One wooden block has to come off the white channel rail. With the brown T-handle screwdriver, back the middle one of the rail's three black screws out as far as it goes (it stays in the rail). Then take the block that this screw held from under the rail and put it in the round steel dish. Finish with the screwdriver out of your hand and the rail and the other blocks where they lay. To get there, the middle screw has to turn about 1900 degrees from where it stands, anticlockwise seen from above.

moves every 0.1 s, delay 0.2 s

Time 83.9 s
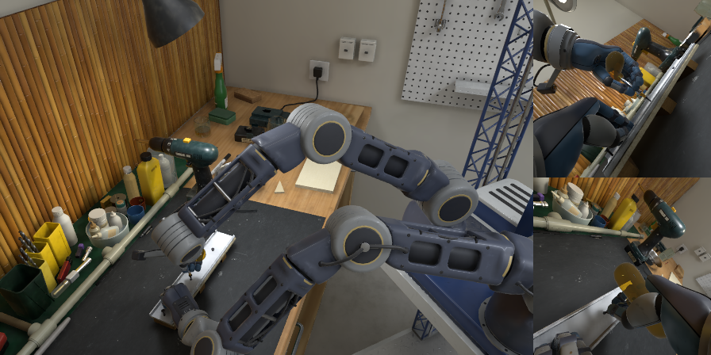C536 R454680411492600497499503600000t518535602i518547605m504537602r491538601e523598419 L448689396459574554544568441000t512459602i518456606m504457606r490462602e538627380

R504507501500455499500e514479519
R504507501500456499500e512483521
R504507502500456499500t497511495m500500501e510487522
R504507502501456499500e508491524
R504507502501456499500
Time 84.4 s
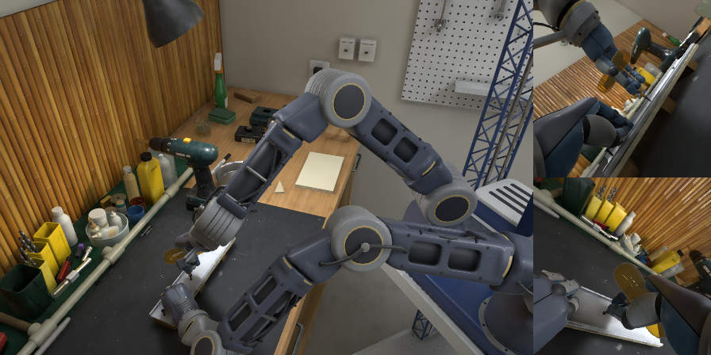C536 R454680411496600493427502568000t518535602i518547605m504537602r491538601e532584429 L448689396459574554544568441000t512459602i518456606m504457606r490462602e538627380

R504507503500457499500
R504508503500459498500e497506537
R503508503501463499500e493515547
R503508503501466499500
R503508503500468499500
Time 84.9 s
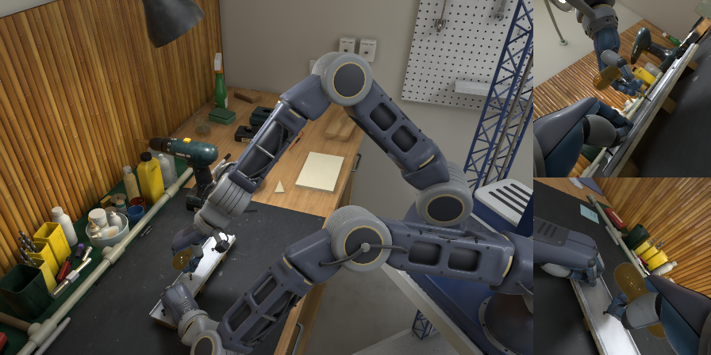C536 R455680411502600493400502498000t518535602i518547605m504537603r491538601e536581444 L448689396459574554544568441000t512459602i518456606m504457606r490462602e538627380

R502508503500467499500
R502508503501466499500
R502508503500465499500
R501507503500462499500
R501507503500461499500e484565522
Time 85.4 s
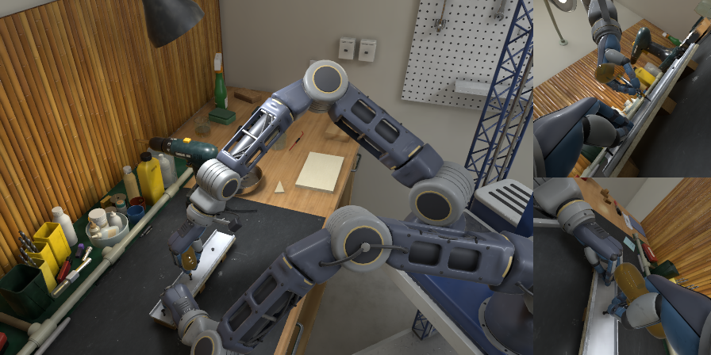C536 R455680412506600496419502442000t518535602i518547605m504536603r491538601e532599474 L448689396459574553544568441000t512459602i518456606m504457606r490462602e538627380

R501507503500468499500e485551508
R501505503500480500500e491528501
R502500503501494500500
R502495502501503500500
R501489502501504500500m500499499
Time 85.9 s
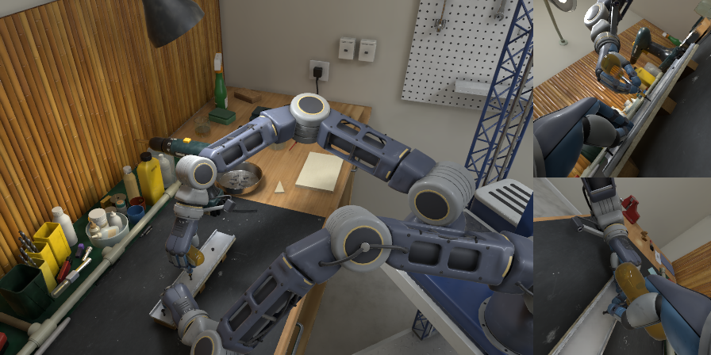C536 R455680412507600499458502409000t518535602i517548605m504537603r491538601e525624484 L448689396459574553544568441000t512459602i518456606m504457606r490462602e538627380

R501486501 L502507501
hold
R501496500
hold
hold
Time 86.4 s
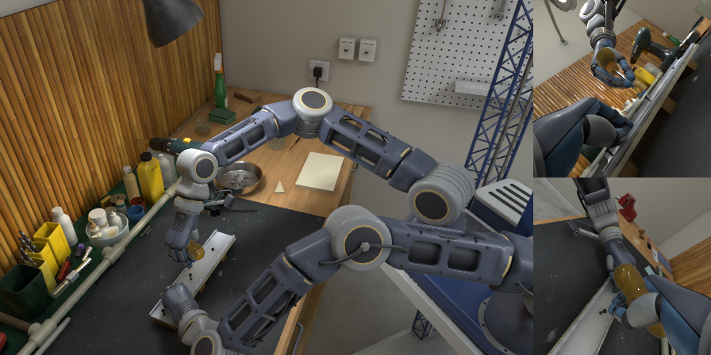C536 R455676413508600500454503411000t517535602i517548605m503537603r491538601e527620484 L448689396459574553544567441000t512459602i518456606m504457606r490462602e538627380

hold
R506486501 L501495501
R513475503 L501482501e504488505
R526481508499499501500 L501473501498497497500t502498500i499506498r500497500e506479510
R538496513496498502500e526497531 L502474501496495495500t502496499i499506498m500502498e509474513
R544504517490497506500e537512546 L501481502494493493500t502495498i499507497m500503498
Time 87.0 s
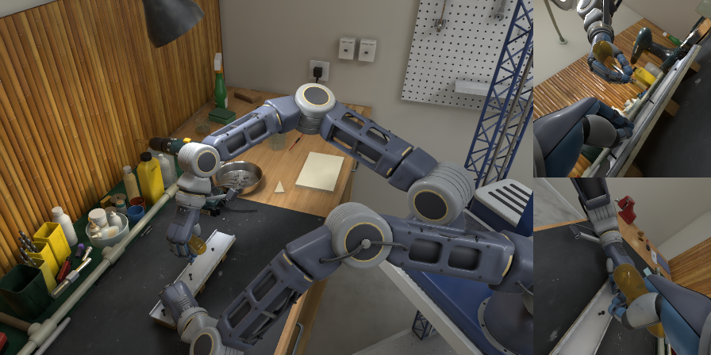C536 R458670414507600499454503411000t517535602i517548605m503537603r491538601e531615487 L448685396460575553545566441000t512461603i518457606m504459606r490462602e539622382

R544506519483498510500e545528554 L500489503493491491500t502494498i499508497
R544507521477499513500 L501492503493491490500t502493497i499509497
R544509521475499514500 L501493502493491491500t502492497
R543513520475500514500 L500494502492491491500t502495498i499508497
R539517517476501513500 L500493502492490491500t501502500i499502499m500501499r499499500
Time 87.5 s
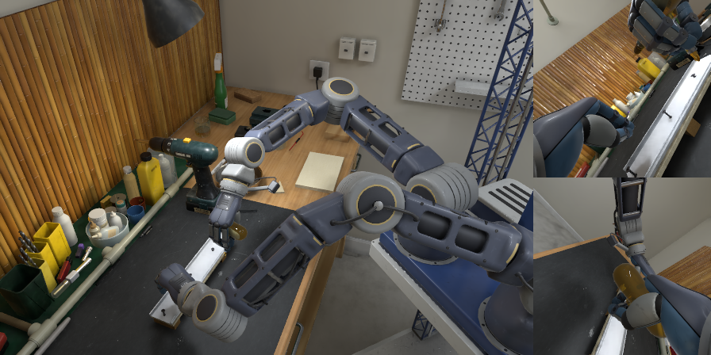C536 R478672421494597477458476412000t517535602i517547605m503537603r491538601e551626509 L448678397465585540561553441000t512460603i518457606m503459605r490459602e543613389

R526526511484501509500 L501494502492490490500i500501500
R513534504493500504500e523555499 L501494502493491491500
R505530501 L500494502493492492500
R502520500 L500494502494493492500
R501511500 L500495501496495495500
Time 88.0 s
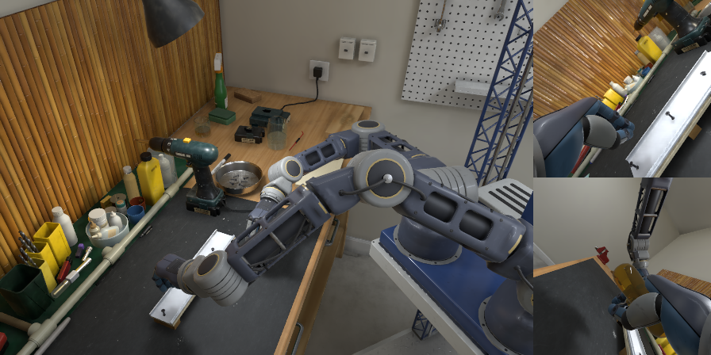C536 R494683427475581447466441427000t517535602i517547605m503537603r491538601e577664521 L448675397475594521579533448000t511463603i519458605m503459605r489458602e548607397

R501507500
Rt499510496i499488495m501498499
hold
Li500501500
Lt500501500
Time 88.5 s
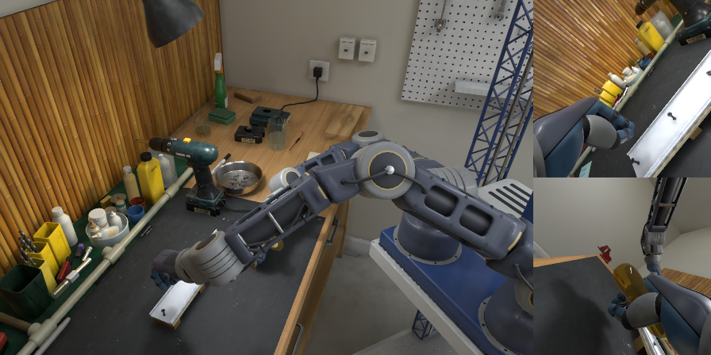C536 R494690428476581447466441427000t518535602i517548605m504537603r491538601e578669520 L448674397481597514584524452000t512463602i519458605m503459605r489458602e549606400

hold
hold
L502499500
R501499499
L501499500
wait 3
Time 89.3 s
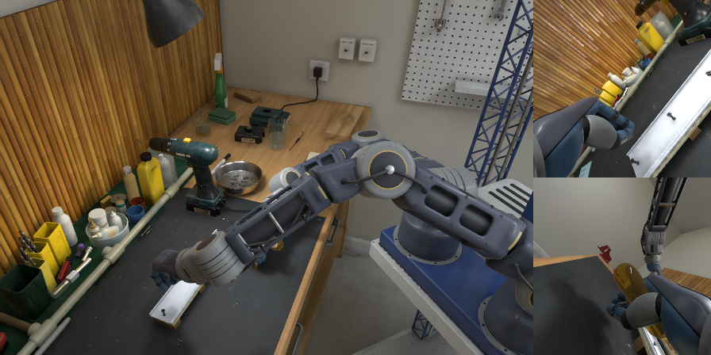C536 R494690427476581447466442426000t519534602i517548605m504536603r491538601e577669520 L448674397481597514584524452000t512463602i519458606m503459605r489458602e549606400

R501496500t498506498i500494498m500500499 Lt500504501i500498500m500496501r500496501
R501495500t501500500i500500501m500499500 Lt499521504i502483503m499484504r499482504
R501496500t500498500i500502500m500502500r500502500 Lt499536503i502464501m498462502r498464502
Rt500496500i499504499m500504500r500505500 Lt500539501i500464500m500461500r500465500
Rt497489501i500512500m501518502r500517501 Lt501529498i499473497r502476498
Rt495474501i500519499m501530502r500526502 L502499501i497485497m502486497r502488498
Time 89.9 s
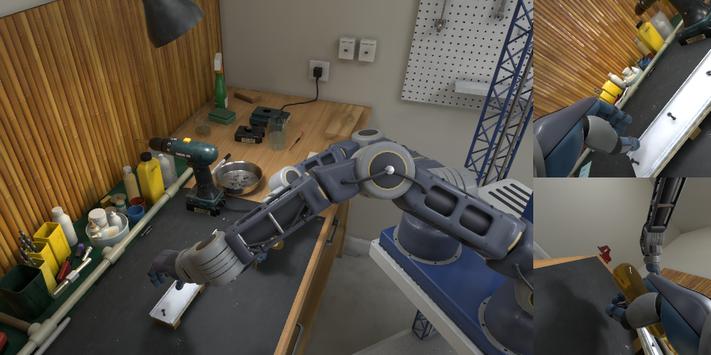C536 R494689428476581447466442426000t520531603i517550606m504537603r491539601e577668520 L448674397481597514584524452039t511486606i521435609m502435609r488434606e549606400

Rt494473500i500518499m500528502r500521501 L505499508499499499500i498493498m501495498r501493498
Rt494476499i500510499m499516501 L508500516499498498500
R503499503499500501500t498492500i500503500m499506501r499508499 L509501520498498498500t501500500i499500500
R504498506498500501500t499500500m499502500e509505501 L509501520498498498500
R505498509497500501500t500506501e511504501 L510501520498497497500e509499519
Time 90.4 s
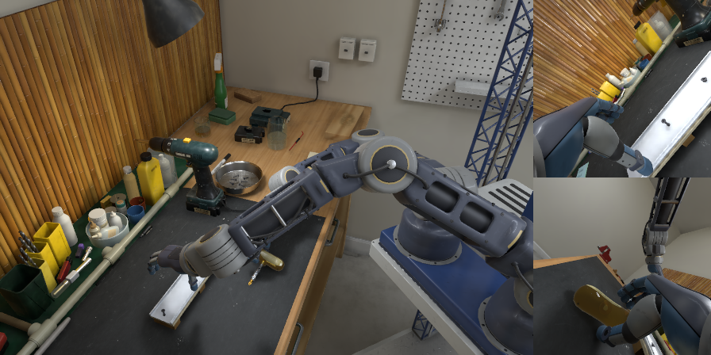C536 R494689428476581447466441426054t513501603i517570605m504567605r490564603e577668520 L450675402482598513586522453080t512508604i518414605m503414605r490415602e551605403

R506499510497500501500t500508501e512505501 L510500519498497497500
R507499512498500501500e514506501 L510501520498498497500
R507499512498500501500e514505501 L509501519498497498500
R507499513497500501500t500502500e514502502 L509503519498497498500
R507499514498500501500e514499503 L508506517498498498500
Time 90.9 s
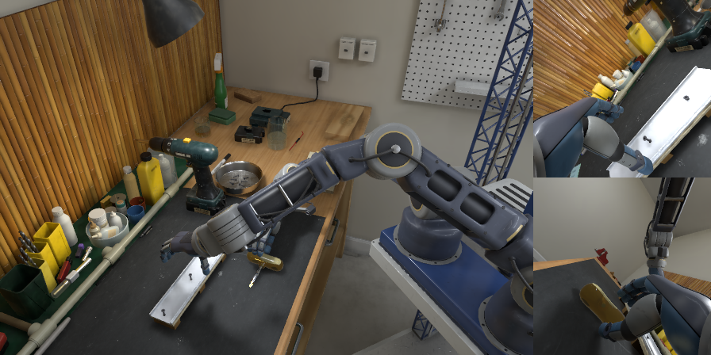C536 R497689433474578443467437429047t513509605i517569605m504569605r489569602e583671520 L455676412487599508589515456080t512507604i518414605m503414605r489414602e556604412

R507499515498500501500e514497503 L506510510
R508499514497500501500e513496502 L503513503
R509499515497500502500e515496502 L501509500
R509499516e514495502 L501503500
R508499517498500501500e514496502 L502499500500500500500
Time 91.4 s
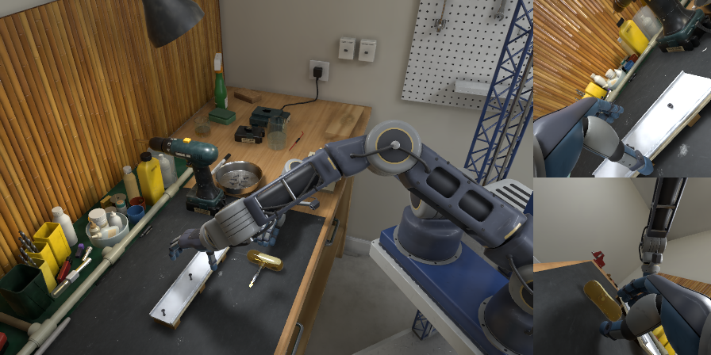C536 R500689440473574439468433433046t513510605i517569605m504569605r489569602e591671522 L457681418489599505590512458080t513507604i518414605m503414605r489414602e558606417

R508497516498500501500e512493502
R508489514e510487503 L501498500
R507482512e510484504
R505486507e504489502
Re502496501
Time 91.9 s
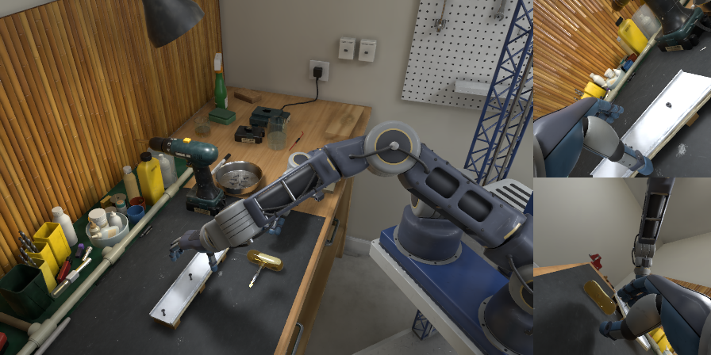C536 R504686449471572437469431435046t513510605i517569605m504569605r489569602e598667523 L457681418489599505590512458080t513507604i518414605m503414605r489414602e558606417

R502498500
hold
hold
hold
L501509499
L501518499
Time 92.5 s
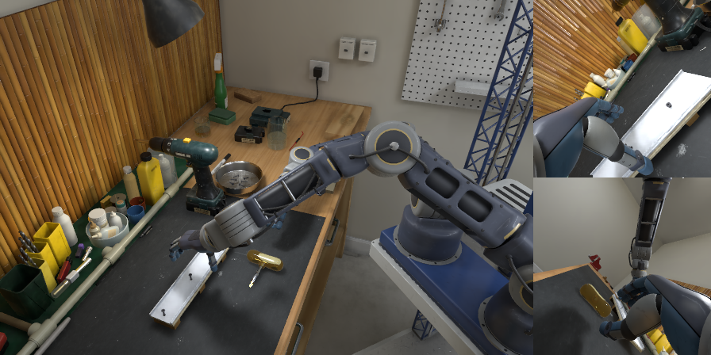C536 R504683450471572437469431435046t513510605i517569605m504569605r489569602e600664524 L457681418489599505590512458080t513507604i518414605m503414605r489414602e558606417

L502520499
L502516500
L501509500
L501502500
hold
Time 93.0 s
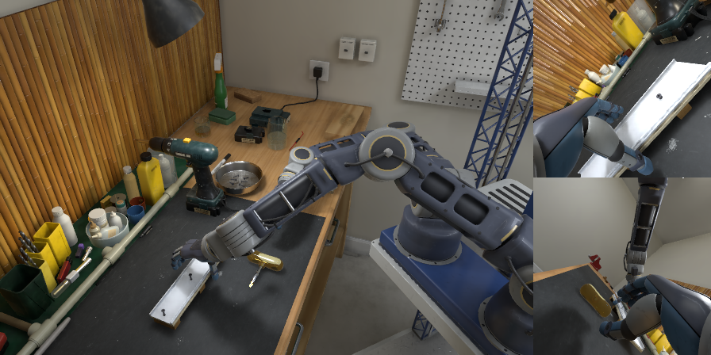C536 R504683450471572437469431435046t513510605i517569605m504569605r489569602e600664524 L457689418489599506590512458080t513507604i518414605m503414605r489414602e556610417

hold
hold
hold
L502498500
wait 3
Lt500487500i500511500m500512500r500512500
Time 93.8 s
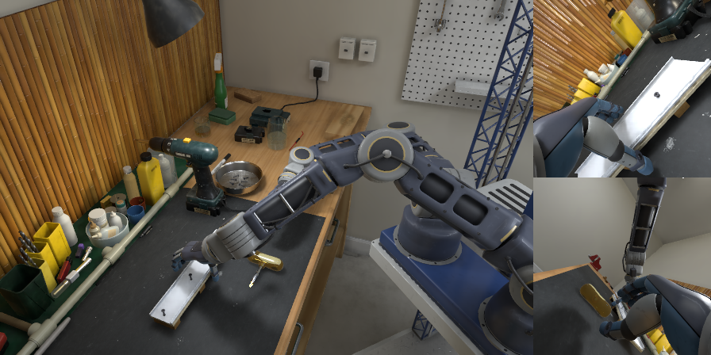C536 R504683450471572437469431435046t513510605i517569605m504569605r489569602e600664524 L457690418489599505590512458080t513507604i518414605m503414605r489414602e556610417

hold
Lt500488500i500510500m500512500r500512500
Lt500491499i500509499m500507500r500505500
Lt500498500i500499500m500500501r500500499
Lt500489500i500503500m500501500r500501500
Lt500480499i500507500m500503499r500502500
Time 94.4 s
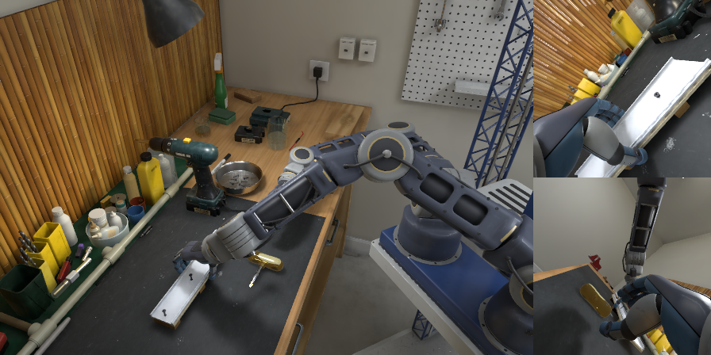C536 R504683450471572437469431435046t513510605i517569605m504569605r489569602e600664524 L457690418489599505590512458057t513496604i518426605m503426605r489426602e556610417

Lt501475498i500512500m500506499r500504500
Lt501477498m500507499
Lt501477497i499513499m500508499
hold
hold
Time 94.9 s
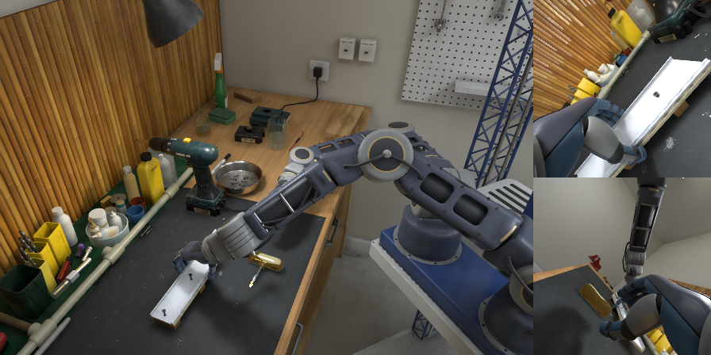C536 R504683450471572437469431435046t513510605i517569605m504569605r489569602e600664524 L458690418489599505590512458056t513494605i518426605m503425605r489425602e556610417

Li500512500
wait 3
Rt500503500i500498500m500499500r500498500 L501482499
Rt500510499i500495500m500498500 L499467496
Rt500504500i500498500m500499500 L494465485e501489493
Rt501511498i500493499m500496499 L488475471
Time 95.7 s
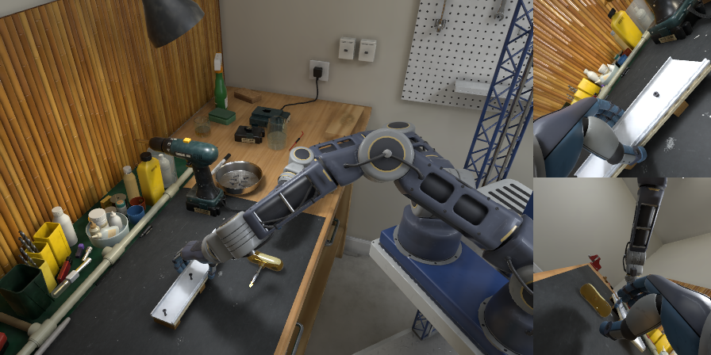C536 R504683450471572437469431435045t513510605i517569605m504569605r489569602e600664524 L458688418489599505590512458055t513494605i517426605m503426605r489426602e556609417

Rt500496500i500501500m500499500 L484484462
R501497500 L483491458
R501484500 L483496457t499477497r501504500
R499471498 L483498457
R492470489505501502500 L482498458
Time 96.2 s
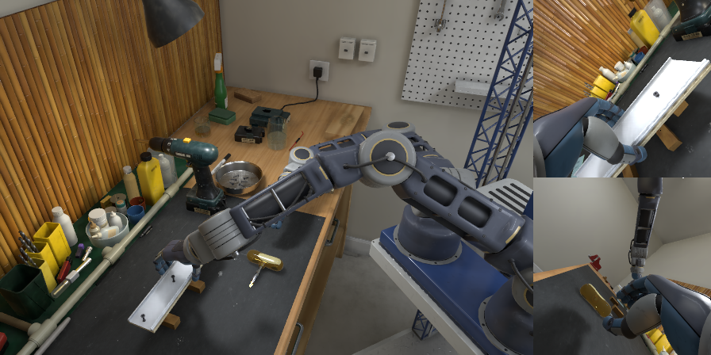C536 R504683450471572437469431435037t513515604i517565605m504566605r489567602e600664524 L450676403489599505590512458055t513494605i517426605m503426605r489426602e552607408

R483477480512503504500 L482498458e483520469
R477488473516504505500 L483498458
R473496469518505505500 L483499459
R472500467519506505500 L485499463
R472501468519506506500 L489499471
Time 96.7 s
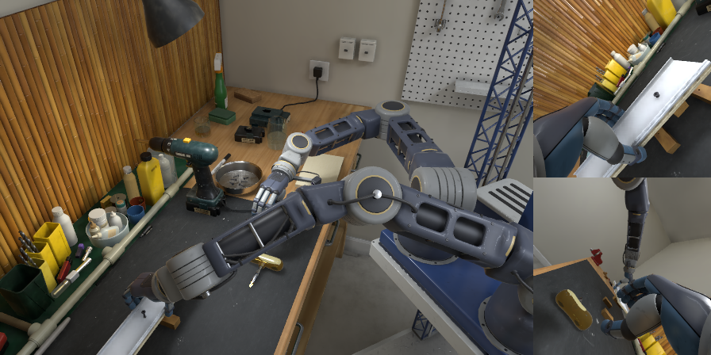C536 R497672443466579450470440426041t513512604i517567605m504566605r489567602e590645525 L440676381489599505590512458055t513494605i517426605m503426605r490426602e542616391

R473502468519505506500 L494498484
R472502467519505506500
R472502467519505506500
R472502468519505506500
R473501470519505506500e465445410
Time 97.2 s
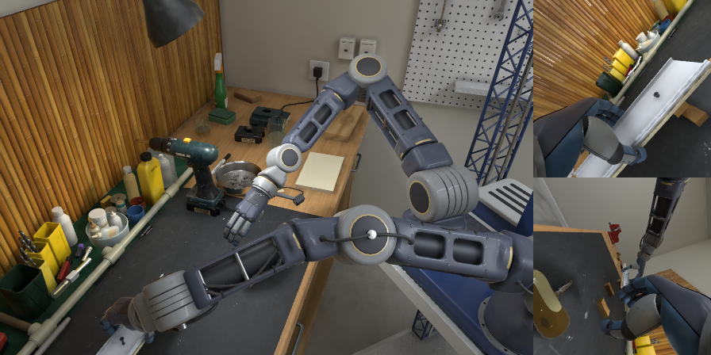C536 R479674425454588487466469411041t513512604i517567605m504566605r489567602e558596499 L435676368489599505590512458055t513494605i517426605m503426605r490426602e538624377

R475501472518505506500e473461414 L501498500
R476506475516505505500e477477421
R476512477515505505500e477490427
R481518485511503503500e479502448
R490523495e480511477
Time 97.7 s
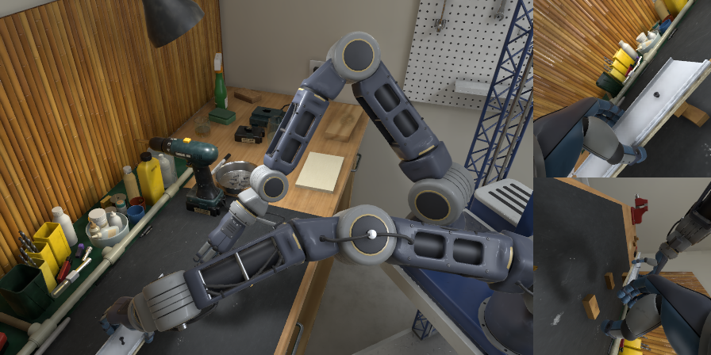C536 R464677411445582519460494409041t513512604i517567605m504566605r489567602e542578455 L434676368489599506590512458055t513494605i517426605m503426605r490426602e538624377

R497520501501501500500e485513496
R500509501
hold
hold
R501499500
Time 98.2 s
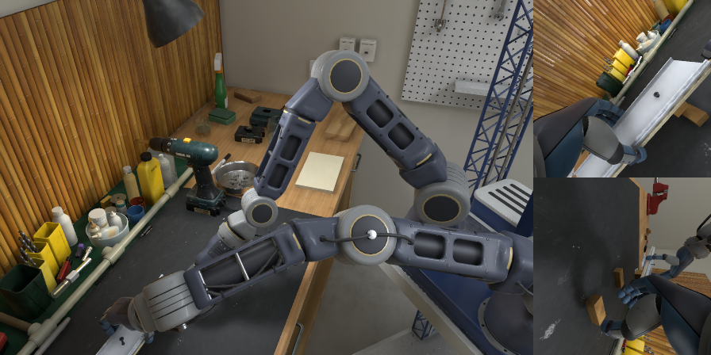C536 R460684409444579526458500409041t513512604i517567605m504566605r489567602e537582450 L435676368489599505590512458055t513494605i517426605m503426605r490426602e539624377

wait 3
L501499501
hold
hold
R500501501
R495508502
R490515504500501500500
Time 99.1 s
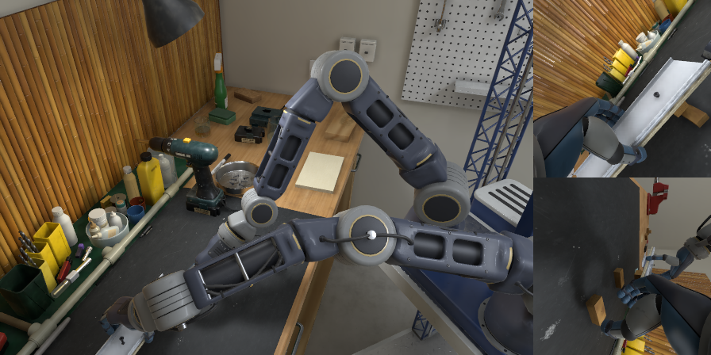C536 R460685409444579526458500409041t513512604i517567605m504566605r489567602e536582450 L434676369489599505590512458055t513494605i517426605m503426605r490426602e538624378

R490518504500502500500 L501498500
R491515504
R495509503
hold
hold
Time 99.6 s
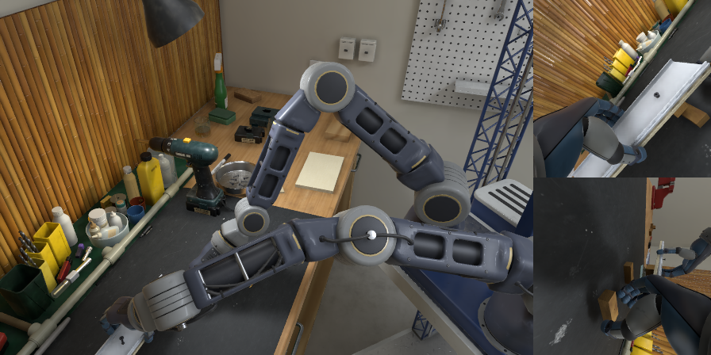C536 R455693411445579527456500410041t513512604i517567605m504566605r489567602e530589451 L434676369489599505590512458055t513494605i517426605m503426605r490426602e538624378

hold
Rt500505500i500495500m500495500r500495500 Lt499477497m501507500r499504500
hold
Rt500505500i500495500r500495500
Rt500504500i500495500m500496500r500495500
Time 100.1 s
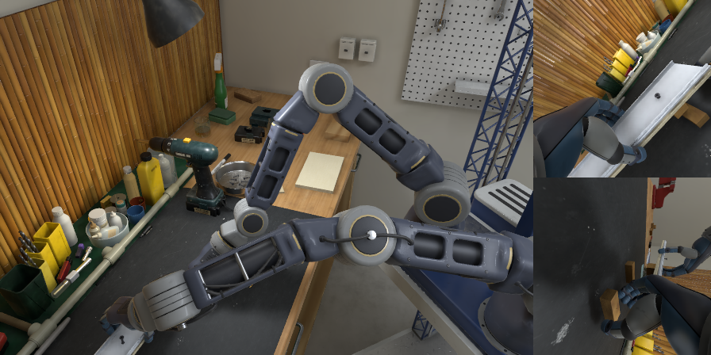C536 R455693411445579527456500410037t513514604i517565605m504564605r489565602e530589451 L434676369489599505590512458055t512494605i517426605m503426605r490426602e538624377

Rt500504500i500495500m500496500r500495500
Ri500495500m500496500r500495500
Rt500504500i501495500m500496500r500495500
Rt500504500i501495500m500496500r500495500
Rt500504500i500495500m500496500r500495500
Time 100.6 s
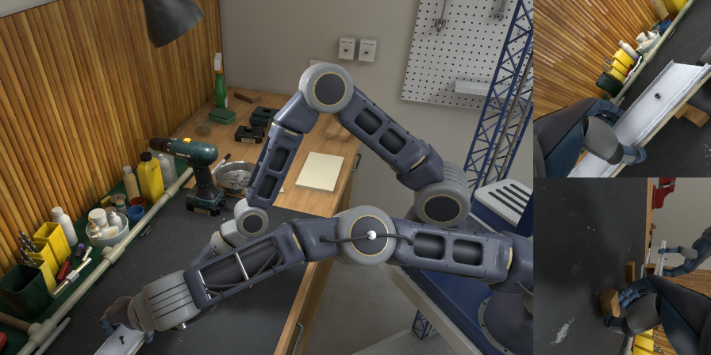C536 R455693411445579527456500410024t513520604i517557605m504558605r490557602e530589451 L434676369489599505590512458055t512494605i517426605m503426605r489426602e538624377

Rt500504500i500494500m500496500r500495500
Rt500499500i500499500m500496500r500495500
Rm500495500r500495500
Rt500506499i500495499m499500500r500496500
Rt501513497i499492498m500500499
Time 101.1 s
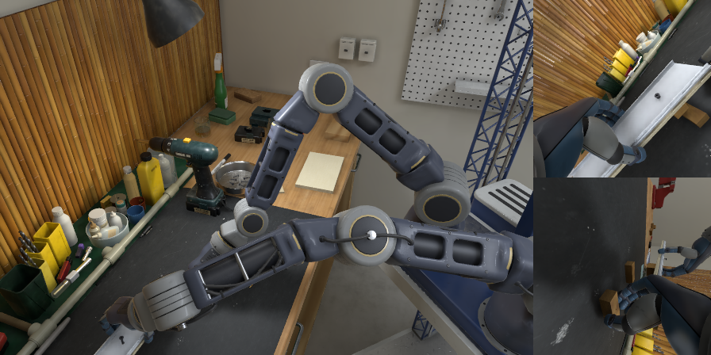C536 R455693411445579527456500410019t513521605i518553606m504553605r489550602e530589451 L434676369489599505590512458055t512494605i517426605m503426605r489426602e538624377

Rt501514497
Rm500498499
Ri500491497m500497499r500499500
hold
Rt502512497
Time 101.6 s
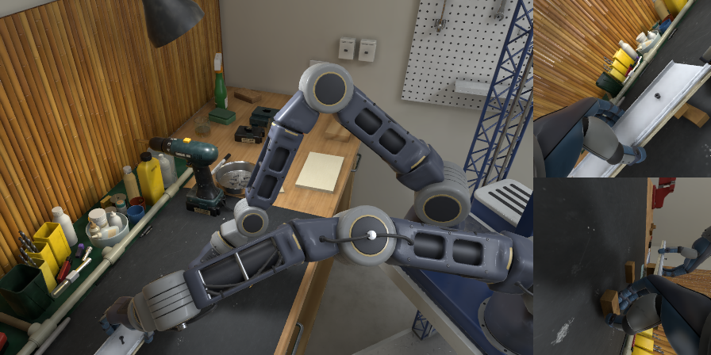C536 R455693411445579527456500410017t512523605i517553606m503553605r489547602e530589451 L434676369489599505590512458055t512494605i517426605m503426605r489426602e538624377

hold
Rt502513497
Ri499490497
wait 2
R502482500
R504467504
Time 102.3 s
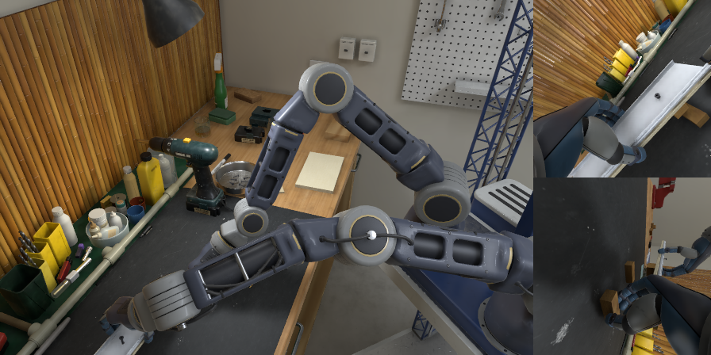C536 R455693411445579527456500410016t512523605i518553606m503552605r490546602e530589451 L434676369489599505590512458055t512494605i517426605m503426605r489426602e538624377

R513467518500502500500
R524477533500505500500t503513496
R530485540500506500500t503514496i499489496
R531490543500506500500 L502498502
R532493544500506499500e528488526 L508498515
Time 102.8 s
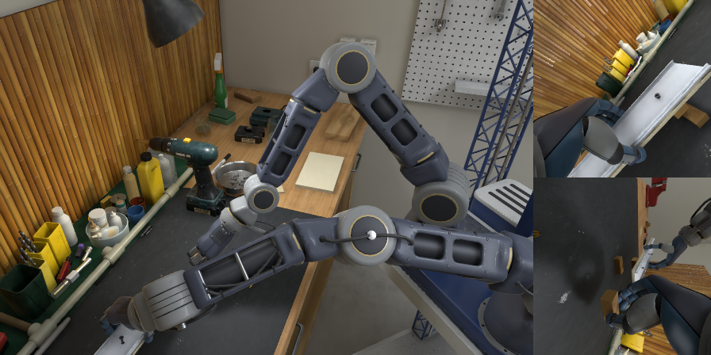C536 R462680421446579529452500412016t512524605i518553606m503552605r490546602e541579454 L434676369489599506590512458055t512494605i517426605m503426605r489426602e538624377

R532495544499506499500t502514496i499488496e529490526 L514498529
R532495544498506498500e530492525 L518498538
R532495543498506497500t502515496e533493526 L520499539
R531495544497506495500 L520498541
R531495544496506494500 L520499541e516486535
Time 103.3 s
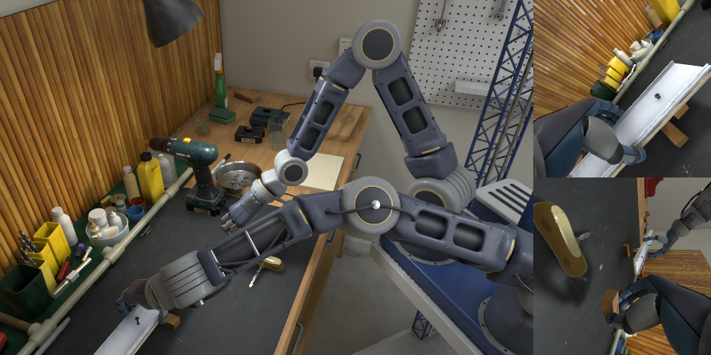C536 R479677444452581533443499418016t513524605i518553606m503552605r490546602e557572467 L440676381489599506590512458055t512494605i517426605m503426605r489426602e542617388

R530495545496506494500 L519499542
R527495547496507496500 L519499541
R517496549500507500500 L520500540
R505497550503507503500 L520503540t501477497i501513500m500508499
R493499549505506505500 L518510537
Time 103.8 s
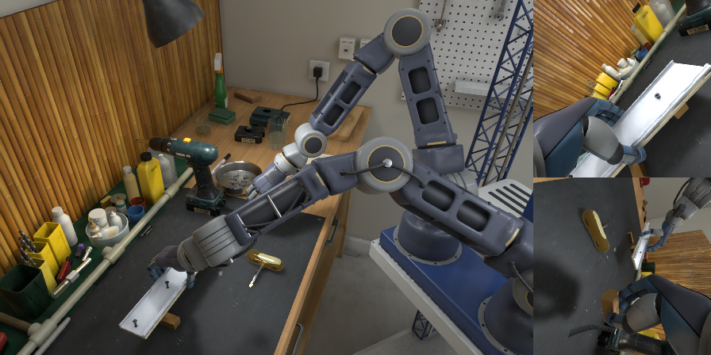C536 R494675469462587533433499426016t512524605i518553606m503552605r490546602e579573483 L450677403489599505590512458055t512494605i517426605m503426605r489426602e551608406

R485499549506507506500 L515517532
R479499548506507505500 L509521519e503509514
R475499547504506503500 L504520507
R474501546502506502500 L502515500
R476504544501506501500 L501510499
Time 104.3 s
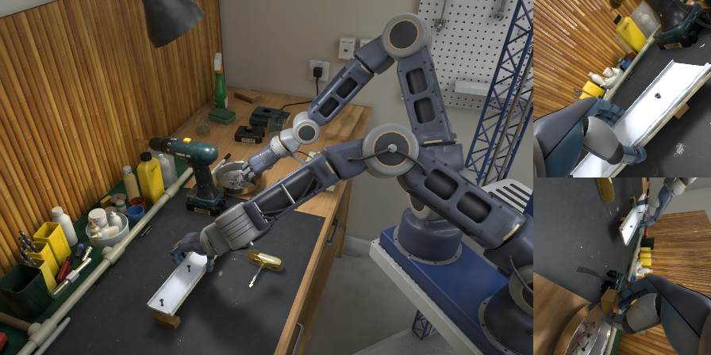C536 R486675498460580546424500435016t512524605i518553606m503552605r490546602e581579493 L457686419489599505590512458055t513494605i518426606m503426605r489426602e557608417

R482516534500504500500 L501505499
R489528522500503500500 L501503500
R495527510
R499518502 L501500500
R501509500
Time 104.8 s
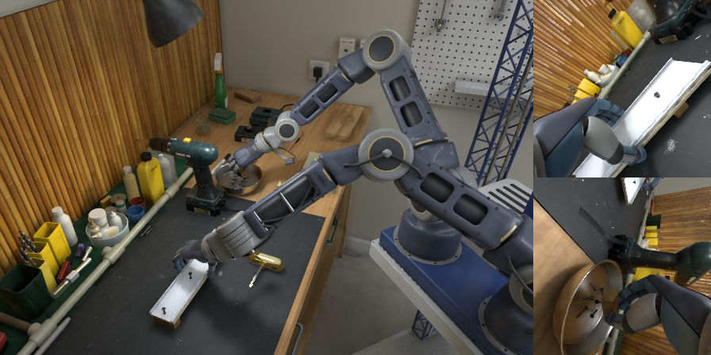C536 R477685514464579549420500440016t512524605i518553606m503552605r490546602e573591502 L457690419489599506590512458055t513494605i518426606m503426605r489426602e556610417

R501505499
hold
hold
hold
hold
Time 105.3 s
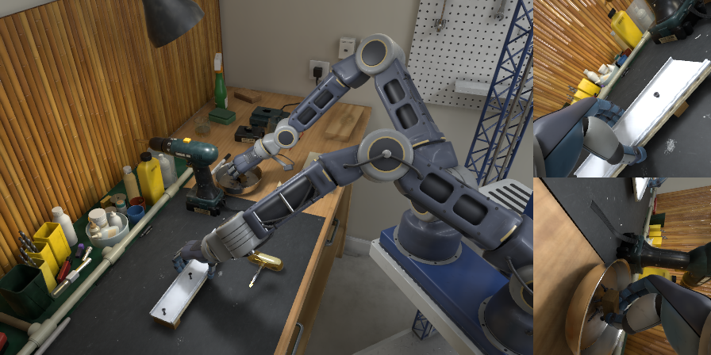C536 R477688514463579549420500440016t512524605i517553606m503552605r490546602e571592502 L457690419489599506590512458055t513494605i518426606m503426605r489426602e556610417

hold
L502499499
L502499498
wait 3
R501499500500500500500
hold
hold
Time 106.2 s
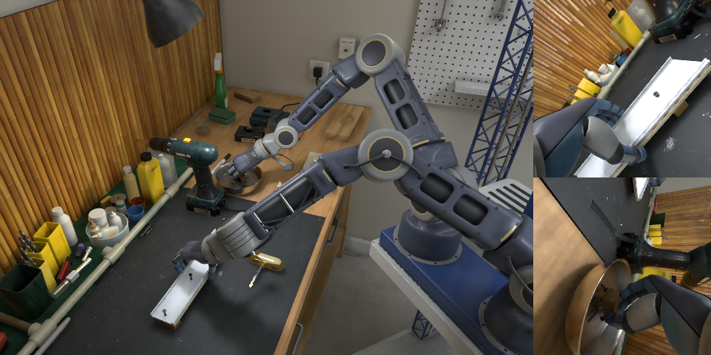C536 R477688514463579549420500440016t512524605i517553606m503552605r490546602e571592502 L457690418489599506590512458055t513494605i518426606m503426605r489426602e556610417

hold
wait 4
R501499500t501510497i500491497m500499500 Lt500484499i499509500m500505499r500503500
Rt500503499i500497499 Lt500495500i500503500m500502500r500501500
Rt500499500i500501500m500501500r500501500 Lt500501500i500499500m500499500r500499500
Rt500497500i500504500m500504500r500504500 Lt500503500i501496500m500496500r500496500
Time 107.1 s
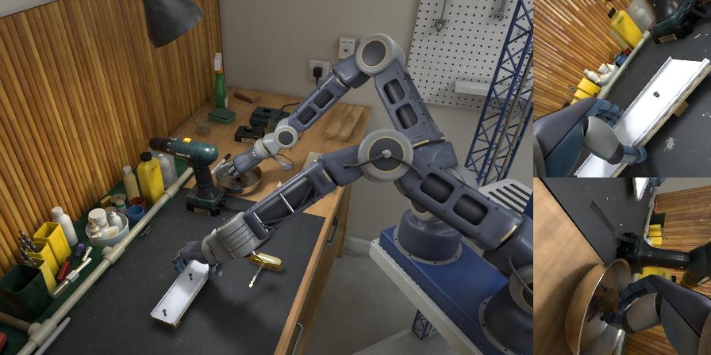C536 R477688514463579549420500440016t512523605i518553606m503552605r490546602e571592502 L457690418489599506590512458056t513495605i518426606m503426605r489426602e556610417

Rt501495500i500507500m500506500r500507500 Lt500506500i500494500m500494500r500494500
Rt501488500i500514499m500512500r500515500 Lt500513499i500490500m500488500r500490500
Rt501491499i500510499m500511500 Lt500511499i499493500m500491500
Rt500495500 Lt500506500i500496500m500495500r500494500
Rt500499500i500501500m500503500r500507500
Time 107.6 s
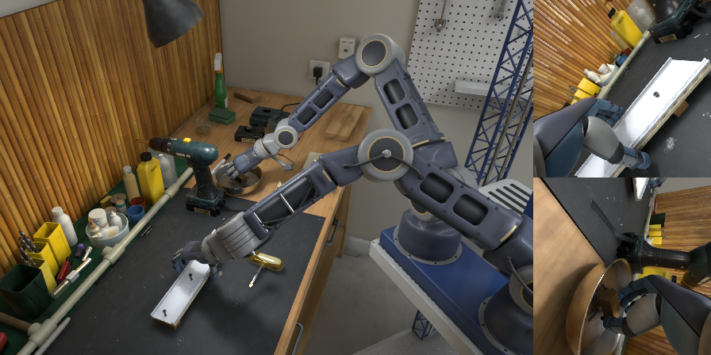C536 R477688514463579549420500440034t512515605i518563606m503561605r489556602e571592502 L457690418489599505590512458075t513505604i518416606m503417606r489418602e556610417

Rr500505500
Ri500499500
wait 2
Lr501500500
R501496500
R501484499
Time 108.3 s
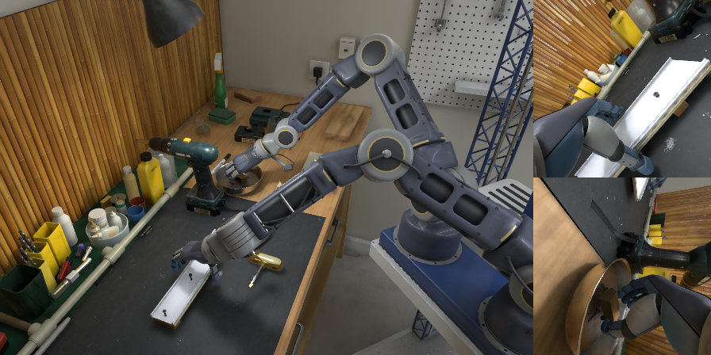C536 R477688514463579549420500440040t512512605i518566605m503566605r489566602e571592502 L457690418489599505590512458080t513508604i518415606m503414605r489414602e556610417

R502472499 L501495500
R506466500 L501480500
R509464501 L503465499
R514464501 L507456498
R520465501 L513455496e518474501
